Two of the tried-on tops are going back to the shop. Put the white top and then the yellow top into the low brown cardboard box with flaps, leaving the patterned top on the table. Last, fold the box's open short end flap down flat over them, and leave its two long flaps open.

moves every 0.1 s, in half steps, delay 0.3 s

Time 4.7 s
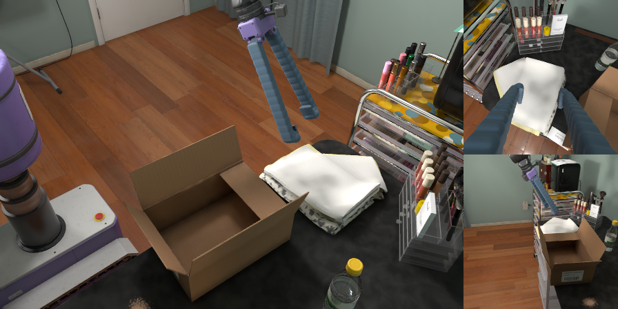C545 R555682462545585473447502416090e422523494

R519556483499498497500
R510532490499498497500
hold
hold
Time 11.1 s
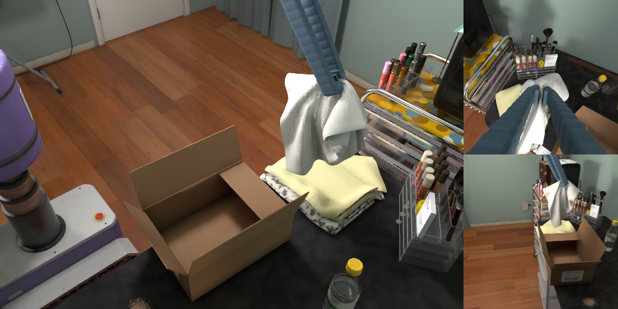C545 R566636449547584473450500413006e415516488

hold
hold
hold
hold
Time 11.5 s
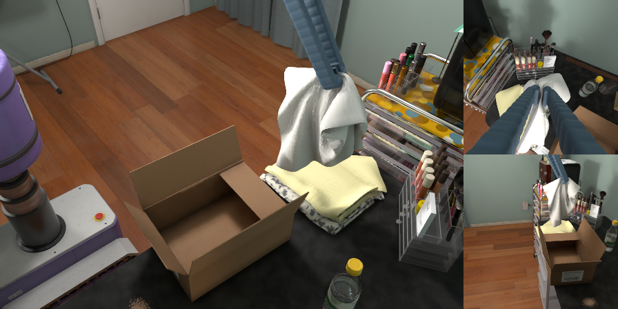C545 R565633449546584473450500413006e413514488

R498496499
hold
hold
hold
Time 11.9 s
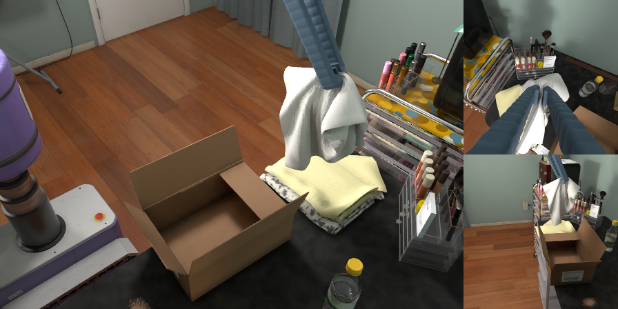C545 R565633449547584473450500413006e413514488

hold
hold
hold
hold
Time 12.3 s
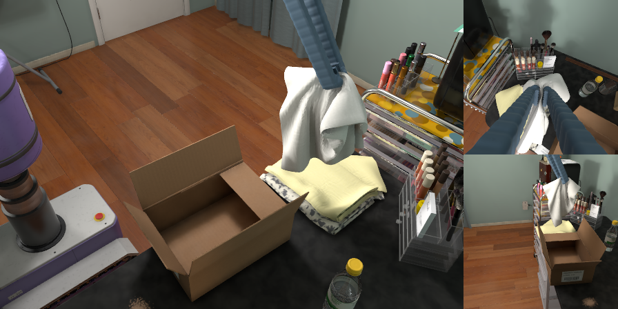C545 R565632449547584473450500413006e413514488

hold
hold
hold
hold
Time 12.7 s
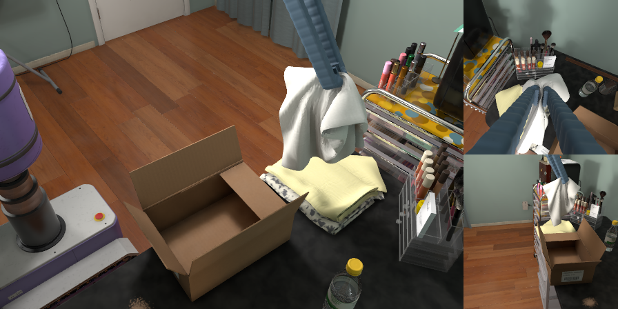C545 R565632449547584473450500413006e413514488

hold
hold
hold
hold
